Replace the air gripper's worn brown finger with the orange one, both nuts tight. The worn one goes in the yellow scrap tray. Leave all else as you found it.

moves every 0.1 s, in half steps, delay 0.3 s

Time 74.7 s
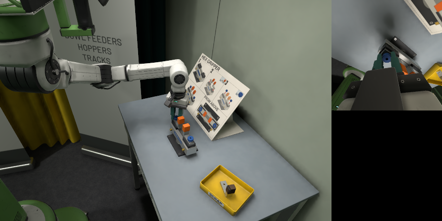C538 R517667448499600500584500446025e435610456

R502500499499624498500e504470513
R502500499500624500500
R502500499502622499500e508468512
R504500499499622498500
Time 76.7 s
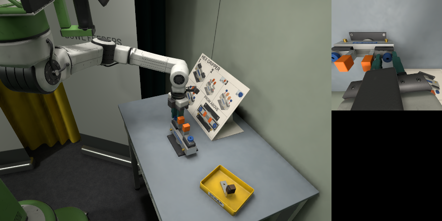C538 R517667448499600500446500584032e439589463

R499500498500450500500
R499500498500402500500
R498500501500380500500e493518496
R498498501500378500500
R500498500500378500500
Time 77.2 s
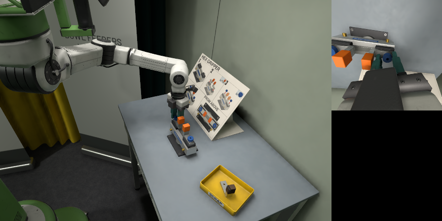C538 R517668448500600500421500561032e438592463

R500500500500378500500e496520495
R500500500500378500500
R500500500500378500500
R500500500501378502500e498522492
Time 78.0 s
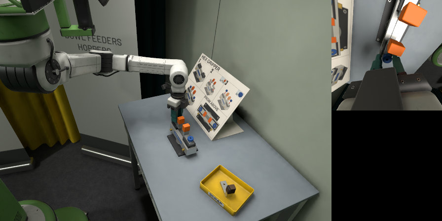C538 R517667448500600500458500409032e436601460

R500498500500378500500e498528486
R500498500500378500500
R500500500500380500500e500528485
R499502498500380500500
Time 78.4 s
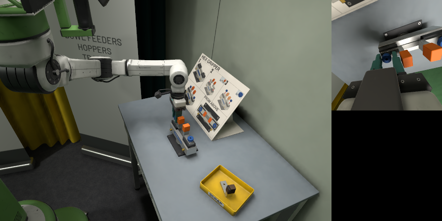C538 R517667448500600500545500411032e434607458

R498498501500378500500e499530484
R500498500500378500500
R500500500500378500500
R499500498500378500500e503534476
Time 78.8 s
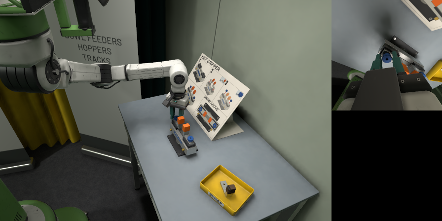C538 R517667448500600500598500479032e434614454

R498500501500380500488
R498500501500386500500e503530476
R499500498500400500500
R500498500500438500500
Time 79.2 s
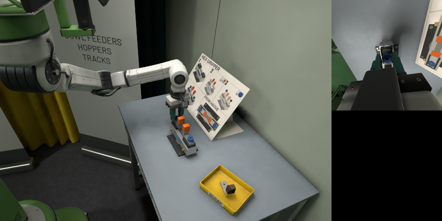C538 R517667448500600500577500563032e435621449

hold
hold
R500500500500500500500
R500500500500500500493
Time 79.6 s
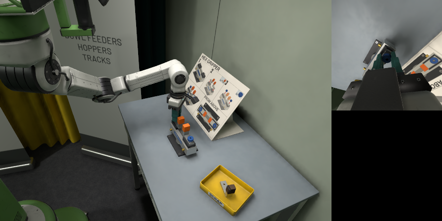C538 R517667448500600500539500592025e435625446

R500500500500500500504
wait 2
R500500500500536500500
R500500500500576500500e496476522
R500500500500602500500
R500500500500614500500e496464528
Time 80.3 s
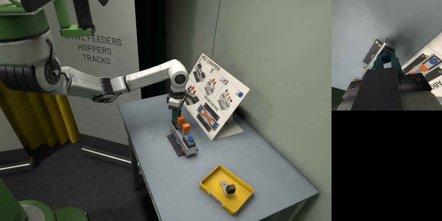C538 R517667448500600500548500588025e435625446

R499500498502620499500
R499500498502622499500
R499500498500622500500e499462523
R499500498500622500500
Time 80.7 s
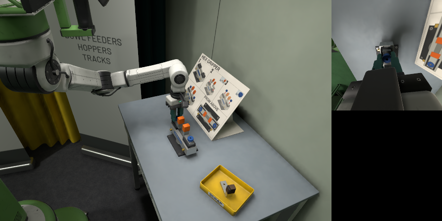C538 R517667448500600500596500526025e434618452

R498500499500622500500
R498500499500622500500e501466518
R498500499500622500500
R498500499500622500500
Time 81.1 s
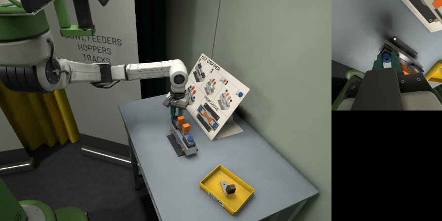C538 R517667448500600500581500441025e434610456

R498500499501622502500e503472512
R498500499501622502500
R498500499500622500500e503470512
R498500499502622499500
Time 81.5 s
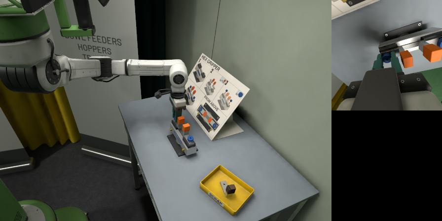C538 R517667448500600500504500400025e435604459

R498500501502622499500
R498500501500622500500e505472509
R498498501500622500500
R498500501502622499500
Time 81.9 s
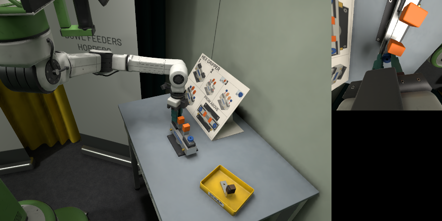C538 R517667448500600500424500435025e436598461

R498500501502622499500e508476506
R500500500502622499500
R500500500500622500500
R500498500500614500510
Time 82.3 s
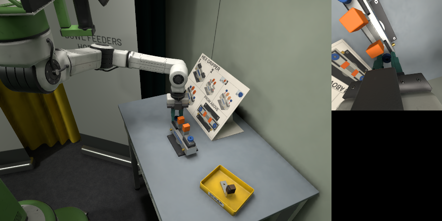C538 R517667448500600500402500518025e437593463

R500498500500578500507
R500498500499538498500e501492502
hold
hold
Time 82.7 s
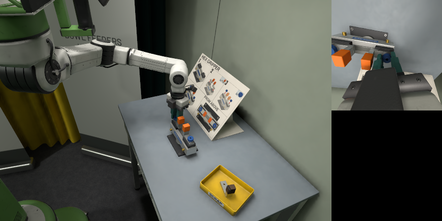C538 R517668448499600500442500581026e438590463

hold
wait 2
R500500500500450500500
R500500500501402502500e497514497
R500500500501380502500
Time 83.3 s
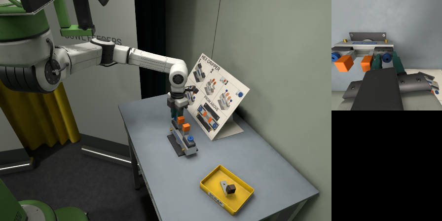C538 R517667448500600500446500584032e438590464

R499500498500378500500e497516497
R498500501500378500500
R500498500500378500500
R500500500500378500500e496522493
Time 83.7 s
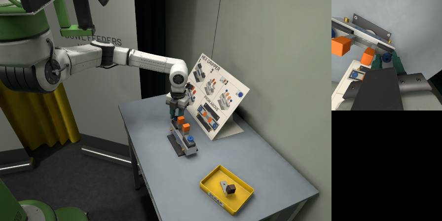C538 R517668448500600500405500531032e437593463

R500500500501378502500
R500500500501378502500
R499500498500380500500e496522493
R498498501500380500500
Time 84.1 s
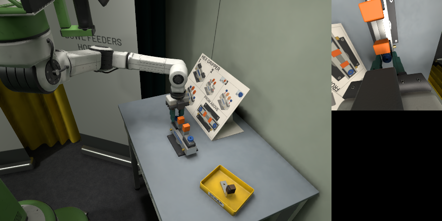C538 R517667448500600500416500445032e436598461

R498498501500378500500
R500500500500378500500e499528488
R500500500500378500500
R500500500500378500500e500526487
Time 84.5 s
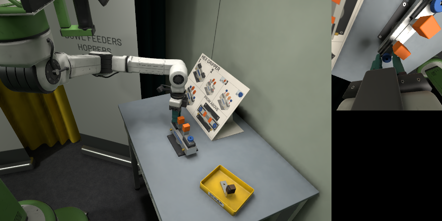C538 R517667448500600500490500400032e435604459

R499500498500378500500
R499498498500378500500
R499500498498378501500e501532481
R500500500500380500500
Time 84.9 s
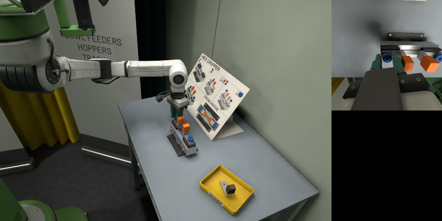C538 R517667448500600500572500431032e434610457

R500500500501380502500
R500500500500378500500e504534478
R500500500500378500488
R500498500500386500500e504530478
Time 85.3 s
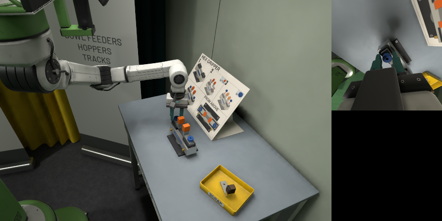C538 R517667448500600500599500512032e434617452

R499500498500400500500
R500500500500438500500
R500500500
hold
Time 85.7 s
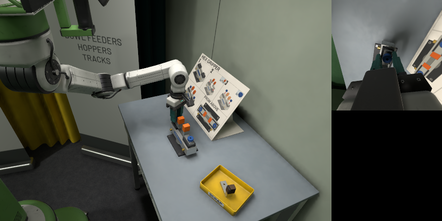C538 R517667448500600500555500583032e435624447

R500498500500500500500
R500498500500500500493
R500498500500500500504
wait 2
R500498500502536499500
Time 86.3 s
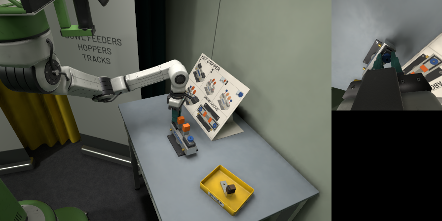C538 R517668448500600500539500592025e435625446

R500498500502576499500e496474520
R500498500500602500500
R500498500500614500500e498464528
R499498498500620500500
R499498498500622500500e499464523
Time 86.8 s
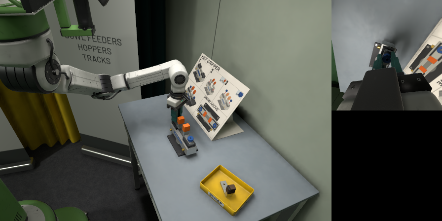C538 R517668448500600500576500565025e434621449

R499498498500622500500
R499498498500622500500e500464521
R498498499500622500500
R498498499500622500500e499466519
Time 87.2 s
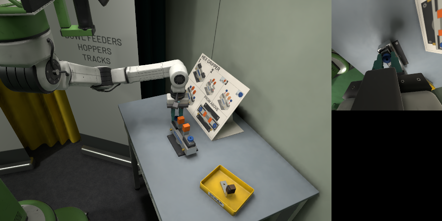C538 R517668448500600500598500482025e434613454

R498498499500622500500
R498498499500622500500e502468514
R498498499500622500500
R498498499500622500500
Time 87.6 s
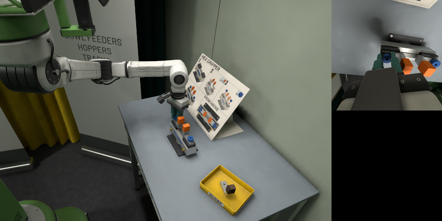C538 R517668448500600500547500412025e435606458

R498498499500622500500e503470512
R498498499500620500500
R498498501500620500500
R498498501500622500500e505474509
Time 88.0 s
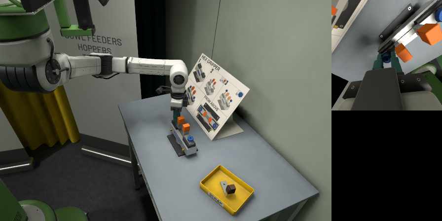C538 R517668448500600500460500408025e436600460

R498498501502622499500
R498498501502622499500
R498498501500622500500e506474507
R498498501500622500500
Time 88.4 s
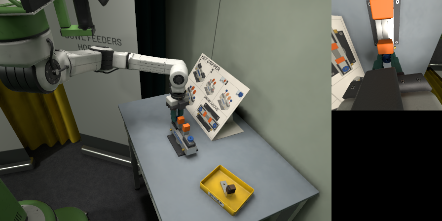C538 R517668448500600500404500473025e437595462

R500498500500622500500
R500498500500614500510
R500498500499578498507e503486503
R500498500499538498500
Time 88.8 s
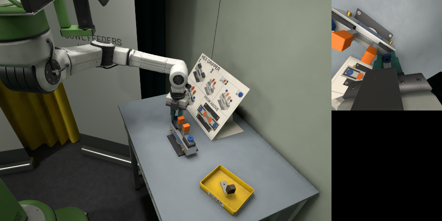C538 R517668448499600500419500559025e438591463

hold
R500498500500502500500
hold
hold
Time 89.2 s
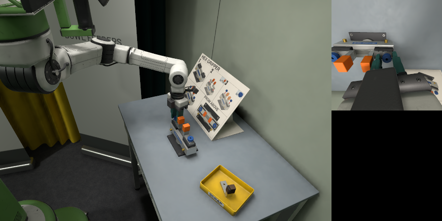C538 R517668448500600500446500584035e438589464

hold
hold
hold
R499500498
R499502498
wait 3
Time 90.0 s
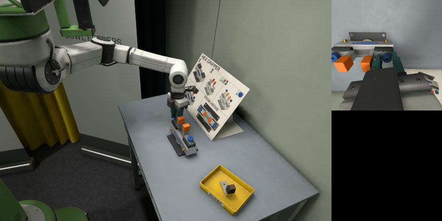C538 R517668448500600500446500584032e438589464

R500498500500452500500
R500498500500402500500
R498500501500380500500e495514497
R500500500500378500500
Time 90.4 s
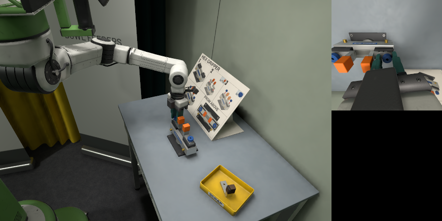C538 R517668448500600500436500577032e438590464

R500500500501378502500
R500500500501378502500
R500498500500378500500e496518495
R500498500500378500500
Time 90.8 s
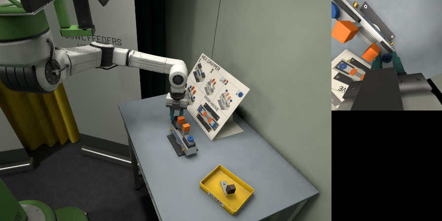C538 R517668448500600500400500498032e437594463

R498500501500378500500
R498500501500378500500e495526491
R500500500500378500500
R499500498500378500500
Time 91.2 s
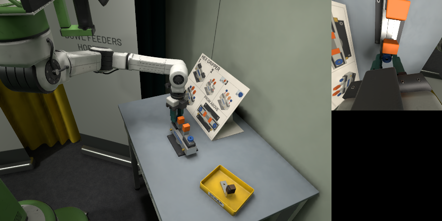C538 R517668448500600500439500421032e436599461

R499500498500378500500e497526490
R500498500500380500500
R500498500500380500500
R500500500500378500500e499530484
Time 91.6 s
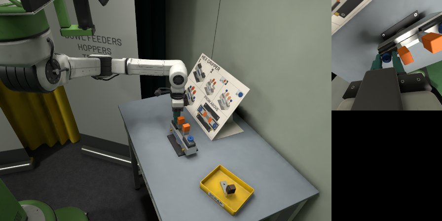C538 R516668448500600500524500403032e434605459

R500500500498378501500
R500500500498378501500e501530483
R499500498500378500500
R500500500501378502500
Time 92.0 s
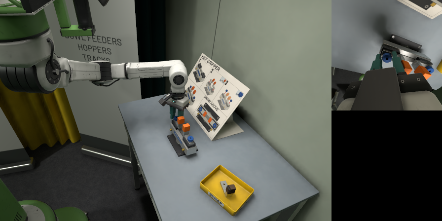C538 R517668448500600500591500458032e434611456

R500500500500378500500e504532478
R500500500500380500488
R498498501500386500500
R499500498500400500500e504526478
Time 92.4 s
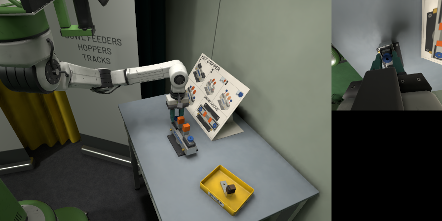C538 R517668448500600500589500545032e434619451

R500500500500438500500
hold
hold
hold
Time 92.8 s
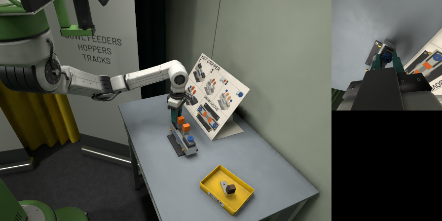C538 R517668448500600500540500591026e435624447

R499500498501500502494
hold
hold
R499500498500536500500
R499500498500576500500
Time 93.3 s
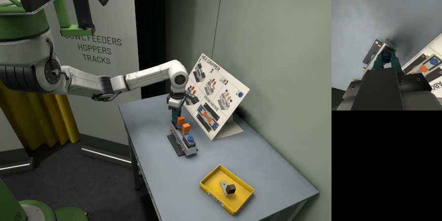C538 R517668448500600500539500592025e435624447

R499500498500602500500e495470525
R499500498500616500500
R499500498500622500500e495464526
R499500498500622500500
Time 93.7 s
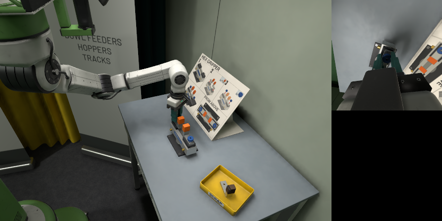C538 R517668448500600500576500565025e435620450

R499500498500622500500e499464523
R499500496500622500500
R499500496500622500500
R497500497500624500500e501466516
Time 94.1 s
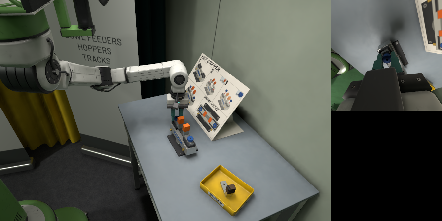C538 R517668448500600500598500482025e434613455

R497500497500624500500
R497500497500622500500
R497500497501622502500e504468513
R498500499501622502500
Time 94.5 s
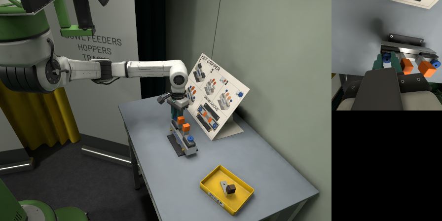C538 R517668448501600500547500412025e434606458

R498500499501622502500
R498500499501622502500e505472511
R498500499500624500500
R498500499500622500500
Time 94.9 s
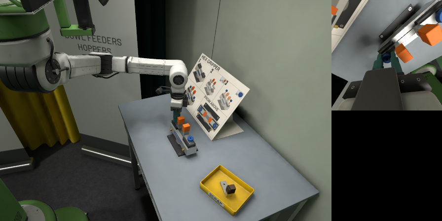C538 R517668448500600500461500408025e435600460

R498500499500622500500e506474507
R498500501500622500500
R498500501502622499500
R498500501502622499500e508476506
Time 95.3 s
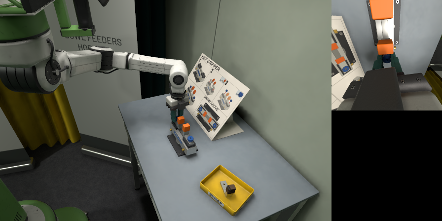C538 R517668448500600500404500474025e436595462

R500500500500622500500
R500500500500614500510
R500500500500578500507
R500500500500538500500
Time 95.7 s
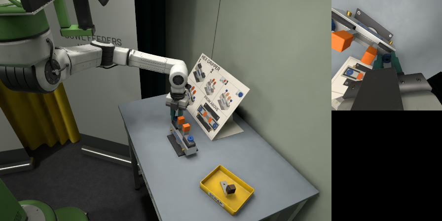C538 R517668448500600500419500559025e438590463

hold
R500498500500502500500
hold
hold
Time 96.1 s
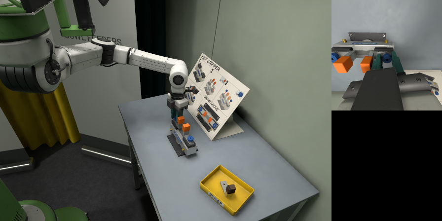C538 R517668448499600500446500584032e438590463

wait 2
R500500500500450500500e500500500
R500500500500402500500
R500500500500380500500
R499500498500378500500
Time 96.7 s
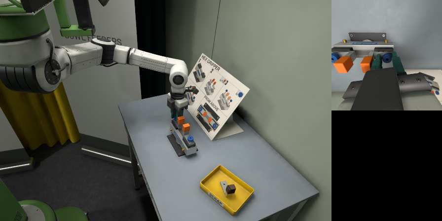C538 R517668448500600500443500582032e438590464

R499500498500378500500e494518495
R500498500500378500500
R500498500501378502500
R500500500501378502500e496520495
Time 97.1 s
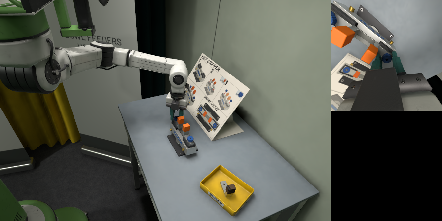C538 R517668448500600500400500509032e437594463

R500500500500378500500
R498500501500378500500
R498500501500378500500e495524491
R500500500500380500500
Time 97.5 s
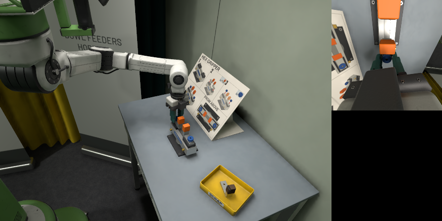C538 R517668448500600500431500428032e436599461

R500498500500380500500
R499500498501378502500e499526488
R499500498500378500500
R500500500500378500500e498528486
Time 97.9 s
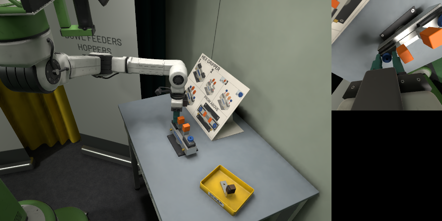C538 R517668448500600500513500401032e434605459

R500500500498378501500
R500498500500378500500
R499500498500378500500e499530484
R500500500500380500500
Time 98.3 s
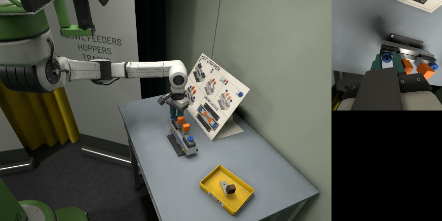C538 R516668448500600500586500448032e434611456

R500500500500380500500
R499500498500380500468e503534476
R500500500500384500500
R501500502500398500500
